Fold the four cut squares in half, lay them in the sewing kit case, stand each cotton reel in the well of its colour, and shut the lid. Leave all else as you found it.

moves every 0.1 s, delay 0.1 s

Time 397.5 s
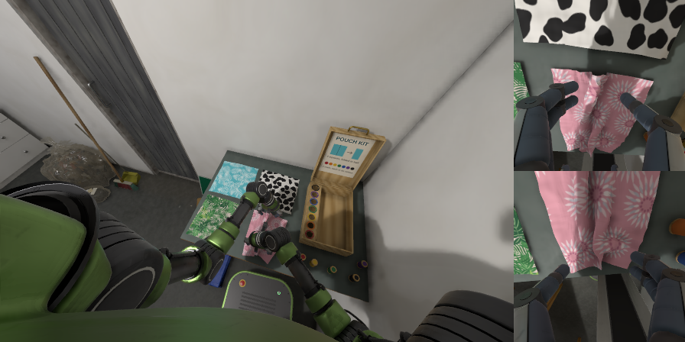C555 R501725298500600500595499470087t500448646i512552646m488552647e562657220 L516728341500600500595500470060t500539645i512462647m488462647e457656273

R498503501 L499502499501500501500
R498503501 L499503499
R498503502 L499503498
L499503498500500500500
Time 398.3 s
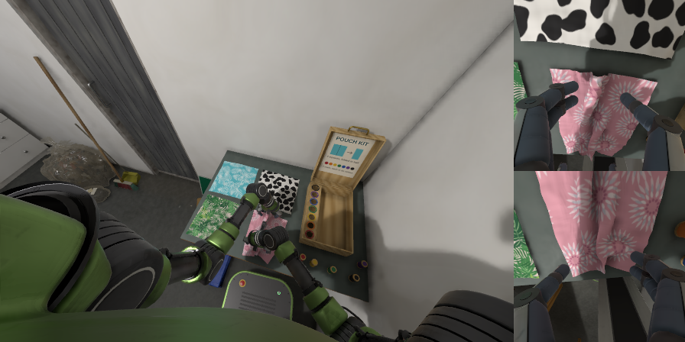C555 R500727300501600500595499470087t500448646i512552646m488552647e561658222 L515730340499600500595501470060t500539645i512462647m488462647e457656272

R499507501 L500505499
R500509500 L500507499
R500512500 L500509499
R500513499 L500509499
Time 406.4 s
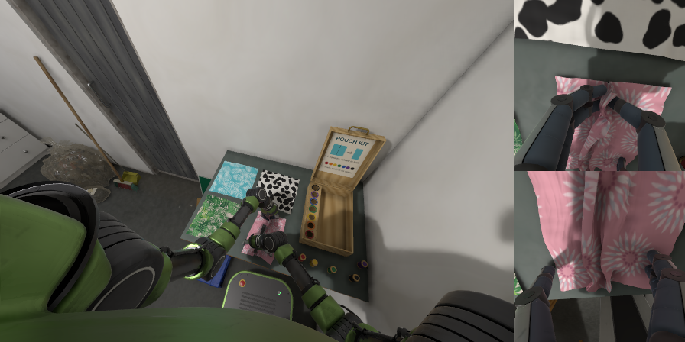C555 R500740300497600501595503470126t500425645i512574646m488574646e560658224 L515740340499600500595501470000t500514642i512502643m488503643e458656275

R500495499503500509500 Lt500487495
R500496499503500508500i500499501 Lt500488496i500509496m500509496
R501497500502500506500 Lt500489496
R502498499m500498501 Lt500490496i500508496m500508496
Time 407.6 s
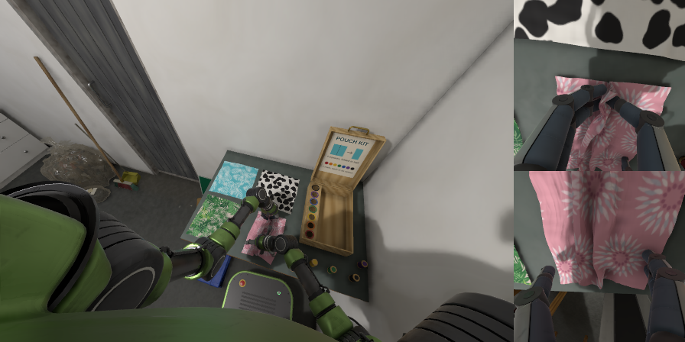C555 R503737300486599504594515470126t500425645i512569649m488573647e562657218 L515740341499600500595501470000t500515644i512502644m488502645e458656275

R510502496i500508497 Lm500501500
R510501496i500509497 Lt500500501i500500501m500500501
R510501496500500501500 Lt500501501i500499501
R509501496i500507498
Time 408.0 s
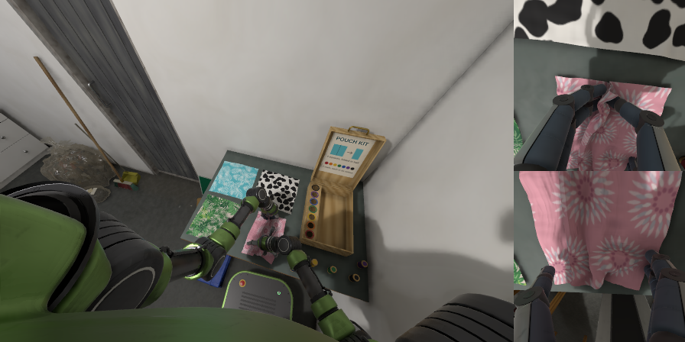C555 R506738299486599504594515470126t500425645i512572647m488573647e562657216 L515740341499600500595501470000t500515644i512501645m488502646e458656275

R509500497
R507500497i500503499
R505500498i500499500 Lm500499500
Ri500496501 Lt500502500
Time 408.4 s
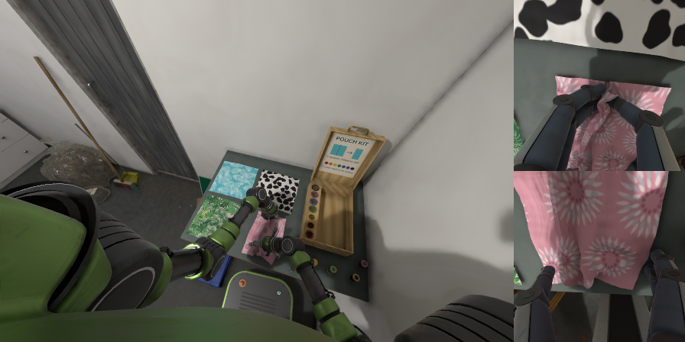C555 R509738298485599504594515470126t500425645i512579645m488574646e562656214 L515740341499600500595501470000t500516645i512501646m488502646e458656275

R502500499i500496501
R501500499i500497501 Lt500502501
hold
Rm500501500
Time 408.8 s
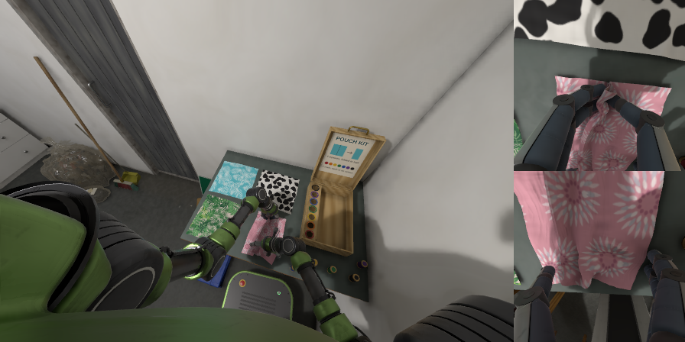C555 R510738298485599504594515470126t500425645i512575646m488574647e562656213 L515740341499600500595501470000t500516645i512501646m488501646e458656275

Ri500498501 Lt500500501i500498500m500498500
Lt500495501i500496498m500496498
hold
Li500499497m500499497
Li500501498
Lm500501498
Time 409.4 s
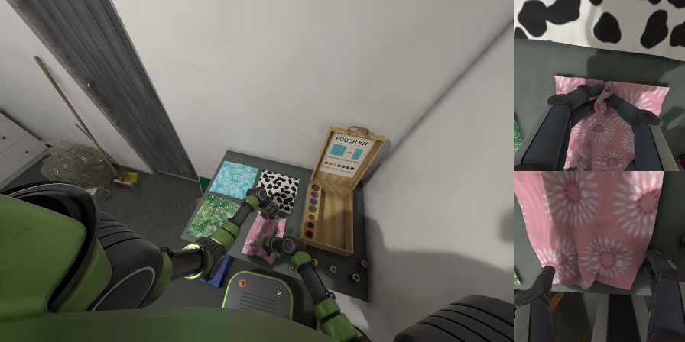C555 R510738298485599504594515470126t500425645i512574646m488574647e562656214 L515740341500600500595500470000t500514646i512498643m488498644e458656275

hold
Ri500498501
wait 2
R498496499501499499500t500505500i500494500m500496500 L498500500
R497492498500498497500t500512500i500488500m500489500 L498498500
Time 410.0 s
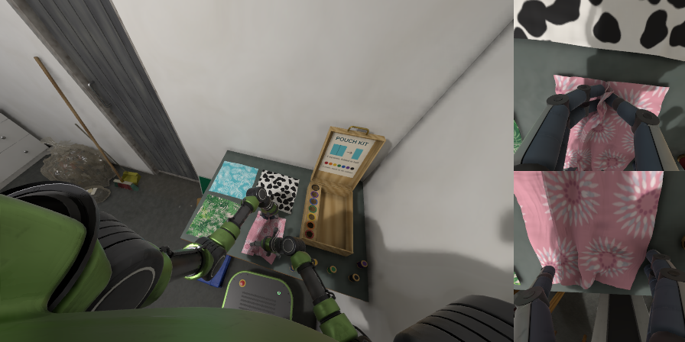C555 R510738298485599504594515470126t500425645i512574647m488574647e562656214 L515740341500600500595500470000t500514646i512499642m488499642e458656275

R495483497500496493500t500512500i500489500m500489500 L498494500
R493476496500494490500t500511499i500490499m500490499 L499489499
R490472495501491488500t500511500i500490500m500490500 L500486499
R489473493502487488500t500512500i500489500m500489500 L501485498500500499500
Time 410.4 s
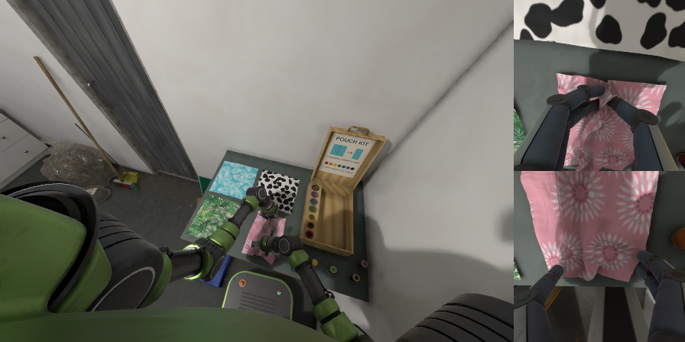C555 R508732296493600504596508475102t500440645i512559647m488560647e563656213 L515738340499600500595501470000t500512646i512499642m488499642e458656274

R489479493504484489500t500513500i500488500m500489500 L501487499
R490486493505481491500t500512500i500489500m500489500 L500490499
R491491494505480493500t500512500i500489500m500489500 L500493500
R492494495505479495500t500512500i500488500m500489500 L500495499
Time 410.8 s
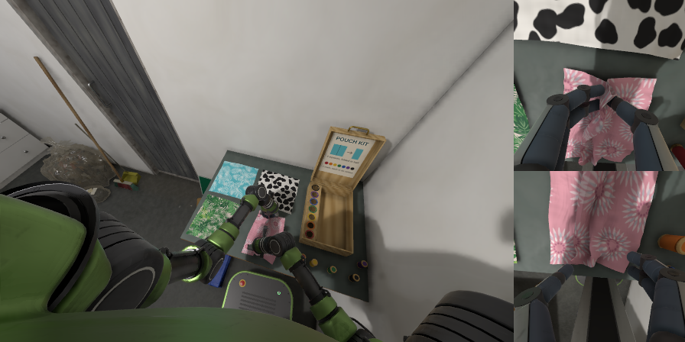C555 R505726295504600508600496493074t500455645i512546647m488547647e565656216 L515734340500600500595500470000t500512646i512499642m488499642e457656273

R492495495505478496500t500510500i500488500m500488500 L500495499
R493497495505478496500t500505500i500495500m500490500 L500495499
R494497495505478496500t500503500i500495500m500495500 L499496499
R494498496505479496500t500503500 L499497499
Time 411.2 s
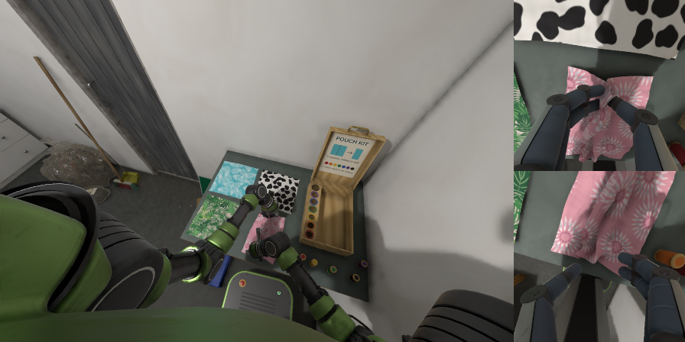C555 R503724294507599516598491518052t500465646i512535647m488534647e565657217 L515732340500600500595500470000t500512646i512499642m488499642e457656273

R495498497504479495500t500508499i500494499m500496499
R495499497504479495500t500501500i500499500m500499500 L500498499
R496500498503478494500t500498500m500499500 L500498499
R496500498502479493500
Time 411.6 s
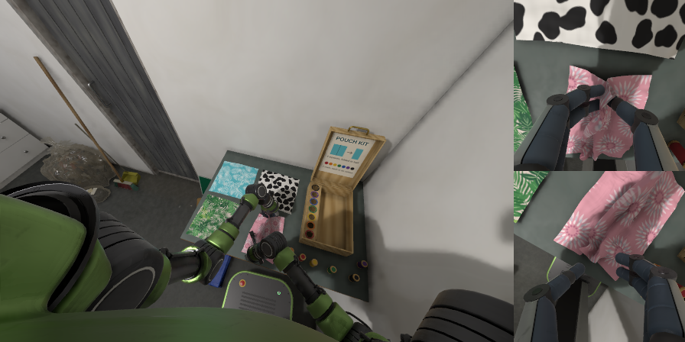C555 R501724293507597522590484540045t500470645i512531647m488532647e565657219 L515732340500600500595500470000t500512646i512499642m488499642e457656272

R496501499502479491500t500498500
R496501499502480491500
R496502499502480490500 L500498499
R496503499502480490500
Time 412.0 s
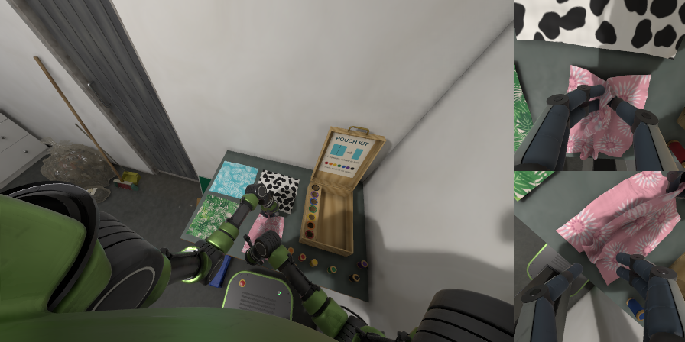C555 R500724293511596527576475560048t500467645i512532647m488532647e563657222 L515732340500600500595500470000t500512646i512499642m488499642e457656272

R497504499502480489500
R497505499502481489500
R497508499502481489500
R497511499502482489500
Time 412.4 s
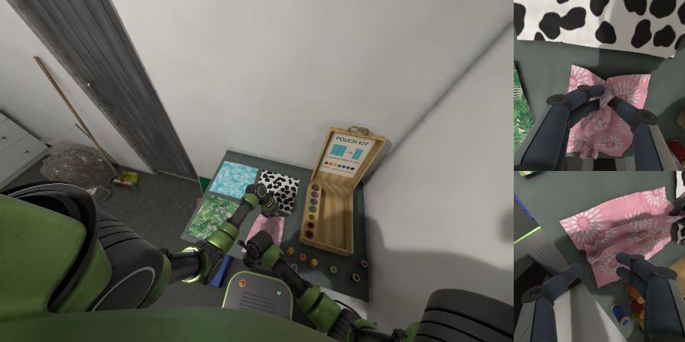C555 R499726293516593532557465574048t500467645i512532647m488532647e561658226 L515731340500600500595500470000t500512646i512499642m488499642e457656272

R498517499501487492500
R499520499
R500519499
R500513499
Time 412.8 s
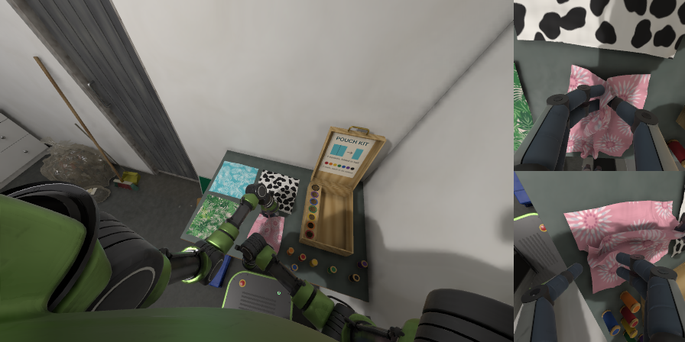C555 R499731293519591536543460581048t500467645i512532647m488532647e558658229 L515731340500600500595500470000t500512646i512499642m488499642e457656272

R500507499 L500499499
R500503499
hold
hold
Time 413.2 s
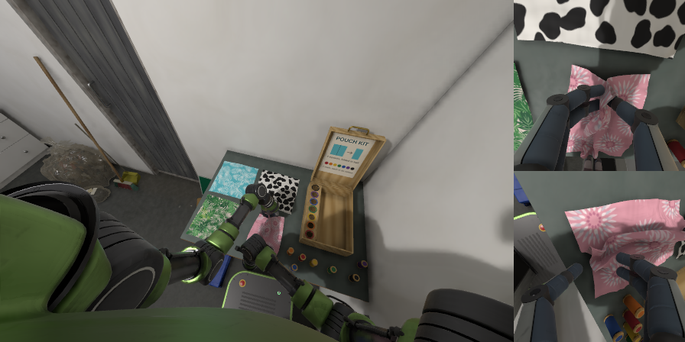C555 R499734293519591536543460581048t500467645i512532647m488532647e558658230 L515731340500600500595500470000t500512646i512499642m488499642e457656272

hold
R501502499
R502504499
R505507499
R506508500
R507507503
